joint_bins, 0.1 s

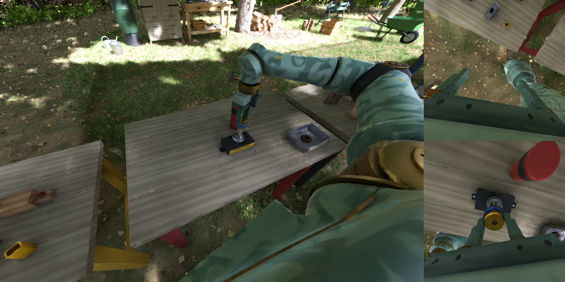R joints 96 74 -86 108 -127 111 164, 449 -394 167, -1 0 -100, 26 -97 0, 43. L joints 126 -8 64 96 -3 149 18, 332 482 446, 0 0 -100, 0 -100 0, 110. Torso joints 280. Base. Head -34 49. Camera 154 -44 532, 54 -37 -75, -56 -83 0

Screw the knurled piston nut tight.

128 128 128 128 128 128 128 129 128 128 128 128 128 128 128 255 128 128 128 128 128 128
